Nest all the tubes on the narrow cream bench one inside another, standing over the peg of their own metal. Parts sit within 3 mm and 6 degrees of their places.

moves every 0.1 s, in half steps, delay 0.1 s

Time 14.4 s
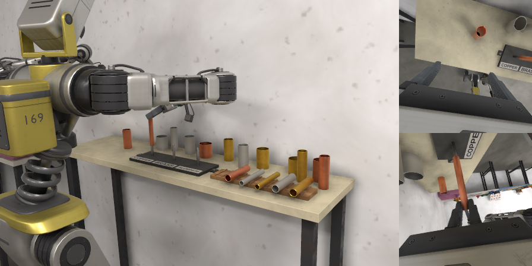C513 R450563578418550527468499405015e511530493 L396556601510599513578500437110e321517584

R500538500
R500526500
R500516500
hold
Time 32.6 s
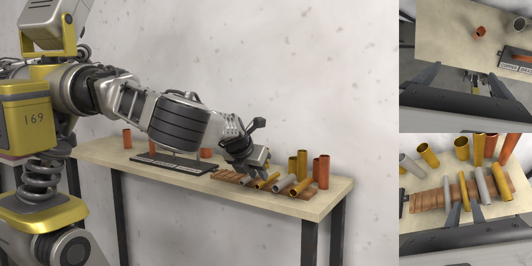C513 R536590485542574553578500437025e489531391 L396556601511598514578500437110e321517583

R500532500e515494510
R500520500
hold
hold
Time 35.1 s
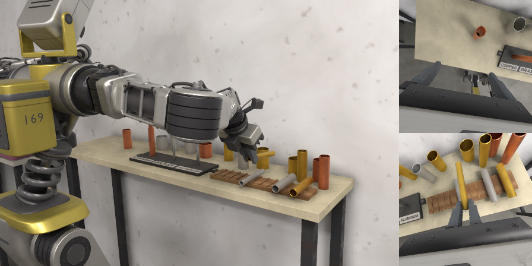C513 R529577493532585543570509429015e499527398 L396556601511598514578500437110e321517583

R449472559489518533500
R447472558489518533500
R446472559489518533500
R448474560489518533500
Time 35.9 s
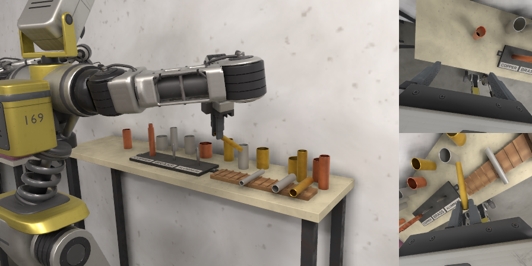C513 R508566517497597523543522412015e519518430 L396556601511598514578500437110e321517584

R446472559490518531500
R446470559489518533500
R448468560489518533500
R448470560489518533500
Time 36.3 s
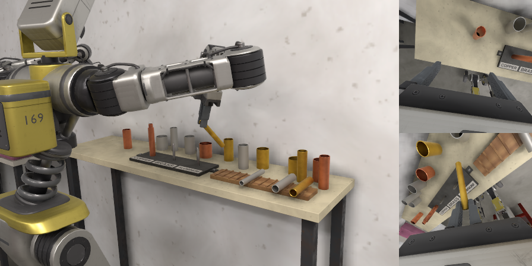C513 R495559531473595515522522405015e522512452 L396556601511598514578500437110e321517584

R447470562489518533500
R447468562490518531500
R448468560490518531500e489494565
R449472559489518533500e487494561
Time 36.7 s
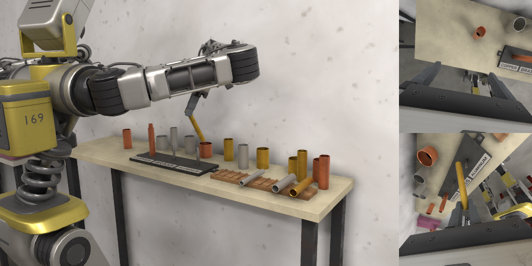C513 R484552545453587512504516401015e521511467 L396556601511598514578500437110e321517584

R452476558489518533500
R454482554489518533500
R459488548490516531500
R465496542491516529500
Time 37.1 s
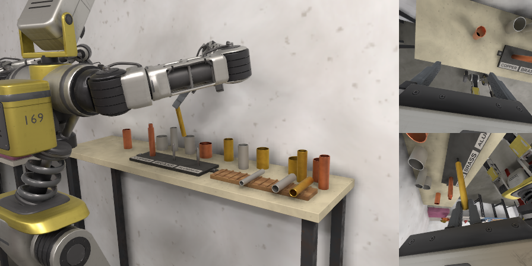C513 R474548557435575512489506401015e518513478 L396556601511598514578500437110e321517584

R477510529492514523500
R489522512494508515500
R495522504498504508500
R499516502
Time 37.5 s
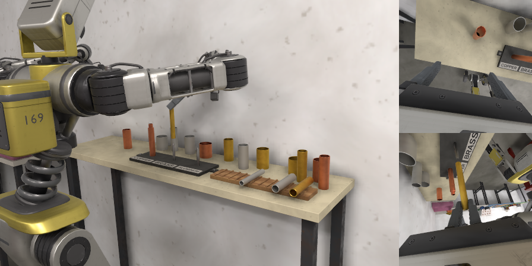C513 R471552561427567514482500402015e517518481 L396556601511598514578500437110e321517584

R501508498
hold
hold
R500500500
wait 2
R500506500
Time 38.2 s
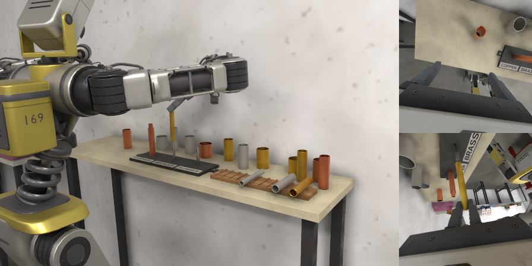C513 R471553560427567514481500402015e518519481 L396556601511598514578500437110e321517583

R500514500
R500520500
R500524500
R500528500
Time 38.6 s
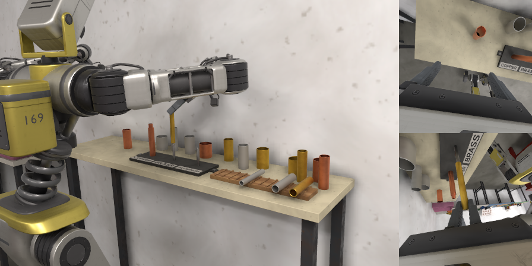C513 R471555561427567514481500402015e518520481 L396556601511598514578500437110e321517583

R500530500
R500538500
R500546500
R500544500e500510500
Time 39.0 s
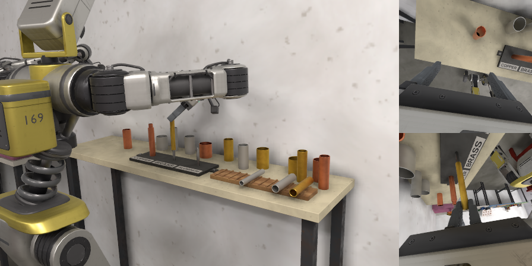C513 R471564561427567514481500402015e518525481 L396556601511598514578500437110e321517583

R500536500e499506502
R502522501e499508502
R500514500
R500506500
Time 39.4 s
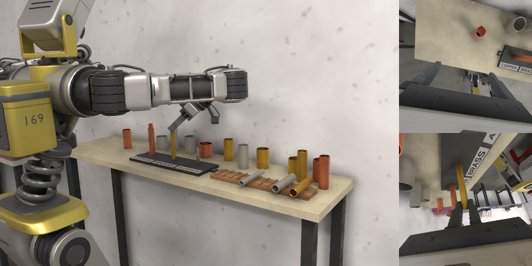C513 R471570561427567514481500402015e517526481 L396555601511598514578500437110e321517584

hold
hold
R500502500500500500516
hold
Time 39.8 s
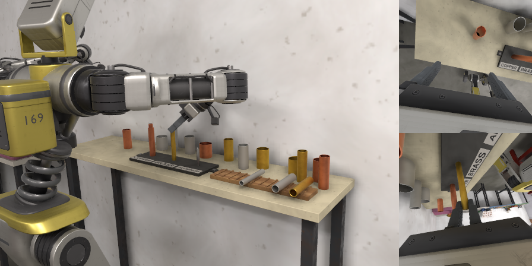C513 R471571561427567514482500402031e517526481 L396556601511598514578500437110e321517584

hold
hold
R500498500
R500496500
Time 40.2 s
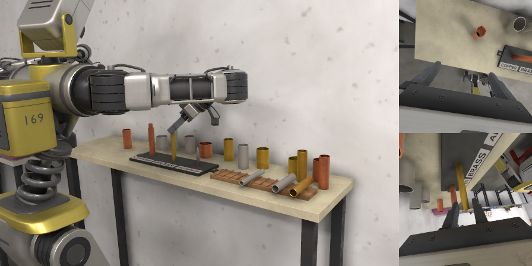C513 R471571561427567514481500402031e517527481 L396556601511598514578500437110e321517583

R501488498
R503478499499498497500
R508470493503494490500
R517468482508490482500
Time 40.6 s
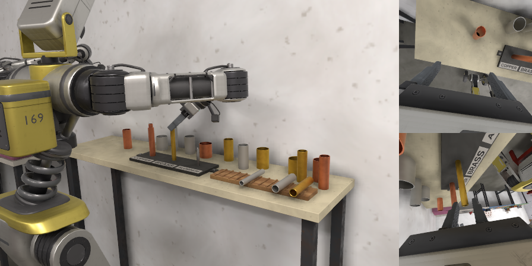C513 R472567560429569513483502401031e518524481 L396556601511598514578500437110e321517583

R532472467510486474500
R545484452510484469500
R555496442511482467500
R561506436511482467500
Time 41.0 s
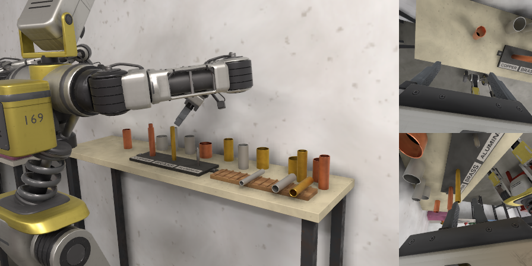C513 R480563550444582512496512401031e520517472 L396556601511598514578500437110e321517584

R566512431511482467500
R568518428511482467500e510488423
R570520427511482467500e507494417
R570520427511482467500e503500417
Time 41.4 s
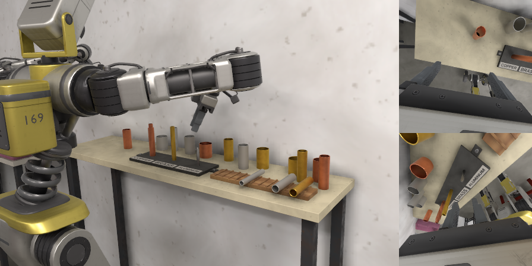C513 R495566535464592514513520403031e523516456 L396556601511598514578500437110e321517583

R570522427511482467500e498506417
R569520429511482467500e493508414
R570520427511482467500
R572520428511482467500
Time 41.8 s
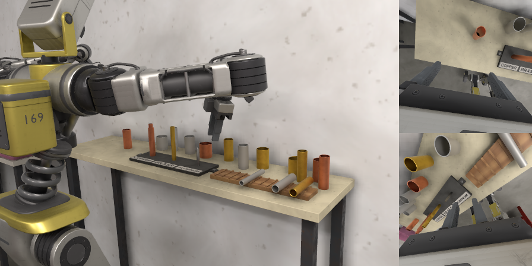C513 R510571519485597519531523408031e521518437 L396556601511598514578500437110e321517583

R571518430510482469500
R571518430510482469500
R569518429511482467500
R569518429511482467500
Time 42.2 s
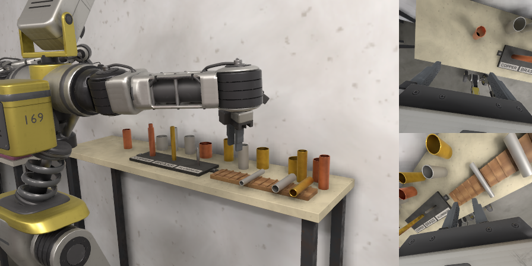C513 R524574506502597525547522414031e516521422 L396556601511598514578500437110e321517583

R554512443509486475500
R526506473505494487500
hold
hold
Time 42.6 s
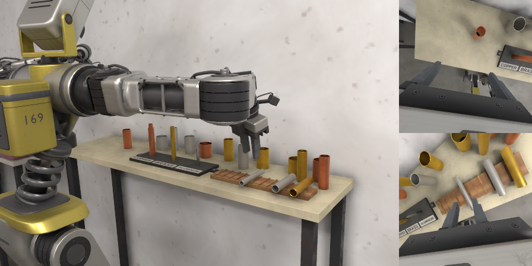C513 R532576496514594532556518420031e508524409 L396556601511598514578500437110e321517583

R500500500
hold
Re502496501
hold
Re502498501
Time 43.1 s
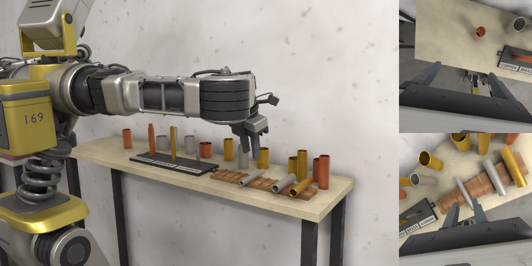C513 R533576496514594531556518419031e509524409 L396555601511598514578500437110e321517583

Re502500501
Re502500501
Re502500501
Re502500501
Re502500501
Re502500501
Re502500501
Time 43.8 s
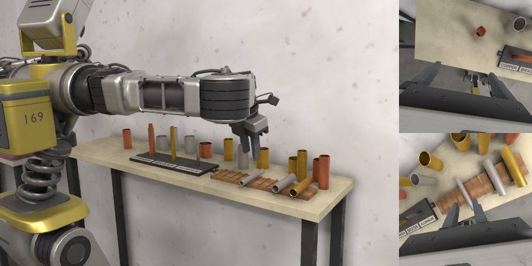C513 R533576496514594531556518419031e509524409 L396556601511598514578500437110e321517583

Re502500501
Re502500501
Re503500499
Re501500498
Re501500498
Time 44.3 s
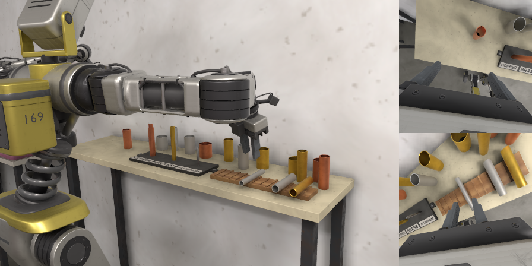C513 R532577496514594531556518419031e509524409 L396556601511598514578500437110e321517583

Re501498498
Re502498501
Re502500501
Re502500501
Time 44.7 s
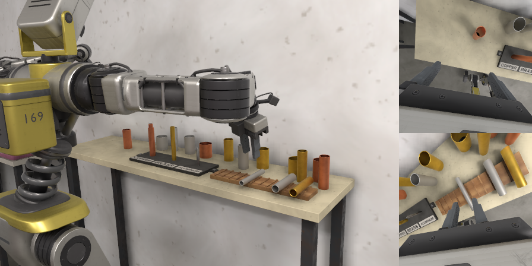C513 R533577496514594531556518419031e509524409 L396556601511598514578500437110e321517583

Re503500499
R506500494501498498500
R525506475504494489500
R545510456509490480500e466430463
R555514442509486475500e459308496 Le502504501
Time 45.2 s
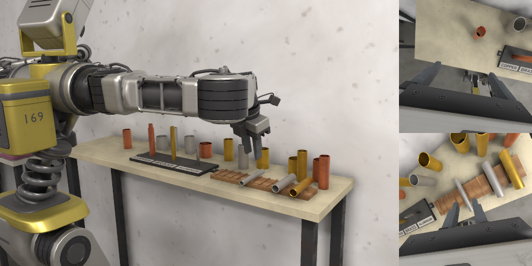C513 R536577493518593533559517421031e505522405 L396556601511598514578500437110e320516583

R573524426512480466500e451280518
R595520411513470452500
R613502407514462437500
R612500414510458432500
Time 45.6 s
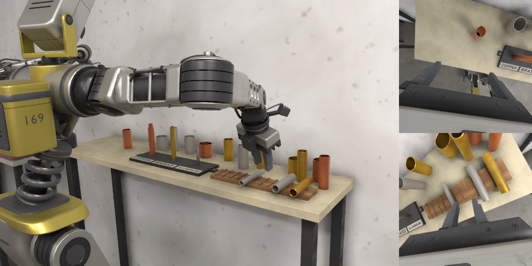C513 R542583483523588540560520422031e498508399 L396555601511598514578500437110e321518584

R598504431507462438500
R566508452506476456500e490492494
R523516479505492482500e490542472
R504518497503498495500e498534483
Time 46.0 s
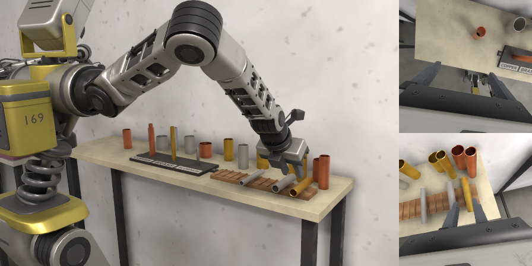C513 R557584471541576551577501436031e496498401 L396556601511598514578500437110e321518584

R501514498
hold
hold
hold
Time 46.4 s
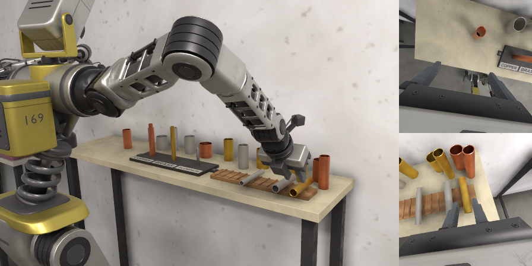C513 R558586471543574552578499437031e495502399 L396556601511598514578500437110e321518584

hold
R497512498
R496524495500498500500
R499538497
R501544498e519518511
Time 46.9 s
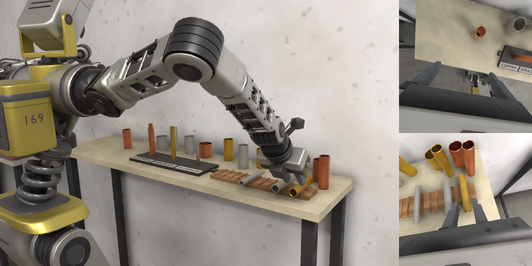C513 R557590470542574552578499438031e497504400 L396556601511598514578500437110e321518584

R500536500e516518509
R500522500e508516502
Re503512499
R500502500
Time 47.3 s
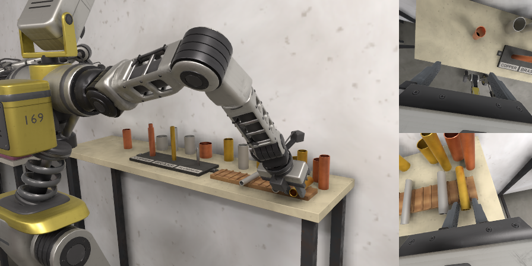C513 R557596470542574552578500438031e499507401 L396556601511598514578500437110e321518584

hold
R499500502499500502469
R500500500
R501500498500500500500
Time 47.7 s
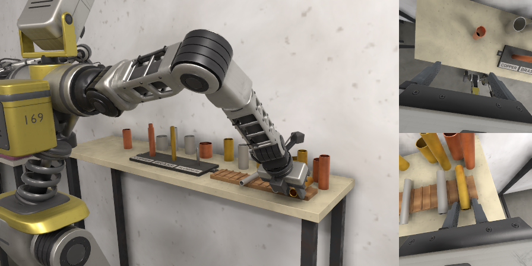C513 R557596470542574552578500438022e499507401 L396556601511598514578500437110e321518584

hold
R500498500
R501488498
R501476498
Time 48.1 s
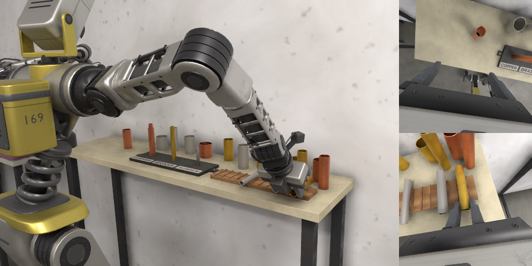C513 R557596470542574552578500438021e499506401 L396556601511598514578500437110e321518584

R498470499e498458515
R499466497e500440532
R500466500e508426552
R500466504e507430557
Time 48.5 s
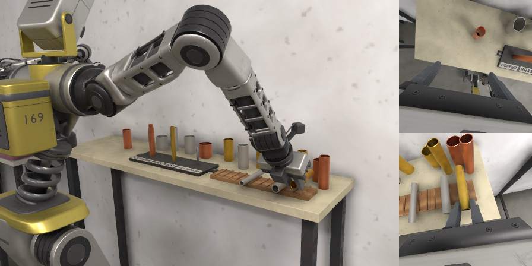C513 R557589469542574552578499437021e500494408 L396556601511598514578500437110e321518584

R500468504e502444547
R500470500e496456537
R498480499e496472523
Re500490509
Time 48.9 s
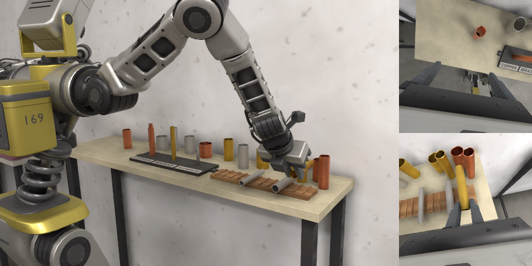C513 R557583470542574552578500438021e500484416 L396556601511598514578500437110e321518584

hold
hold
R494496506503504504500
R488492514505508507500
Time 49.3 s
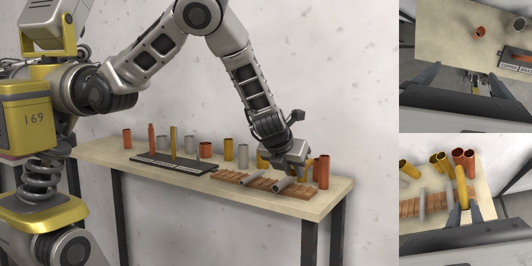C513 R557583471541575552578501437021e500483416 L396556601511598514578500437110e321518584

R475486525506516515500
R465480538509522521500e485498485
R458478543510524524500e482516463
R456478546510526526500e486524460
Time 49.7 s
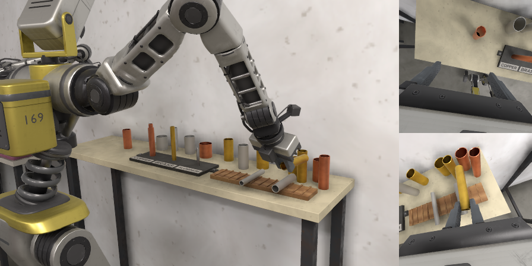C513 R550579478538577551566515427021e497484412 L396556601511598514578500437110e321518584

R457476545510526526500e493520476
R454476545510526526500
R456476546510526526500
R456478546510526526500
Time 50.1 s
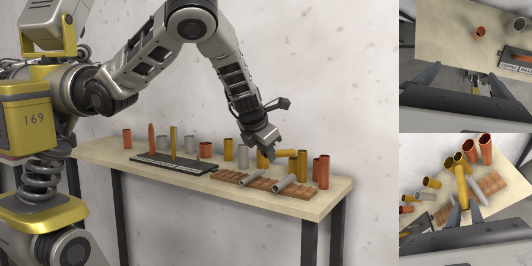C513 R540574488533581549546532417021e496487409 L396556601511598514578500437110e321518584

R456478546510526526500
R456476546510526526500
R456476546512526527500
R456476546513526526500
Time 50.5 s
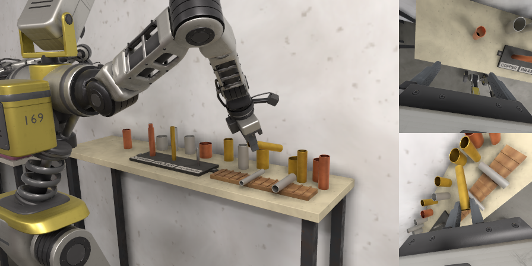C513 R531569498526583550521546413021e498490409 L396556601511598514578500437110e321518584

R456476546511526525500
R456476546510526526500
R456476546510526526500
R456476546510526526500e523512524
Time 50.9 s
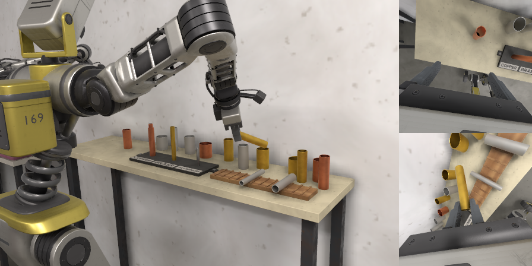C513 R521564508520583552494554416021e503494412 L396556601511598514578500437110e321518584

R455476548510526526500e522500530
R455476548510526526500e517488535
R456474546512526527500
R458474547512528527500
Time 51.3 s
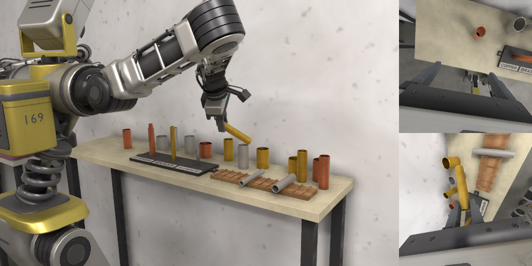C513 R513559517515583554470556422021e506493417 L396556601511598514578500437110e321518584

R457474549510528526500
R457474549510526526500
R456472546510526526500
R456472546511526525500
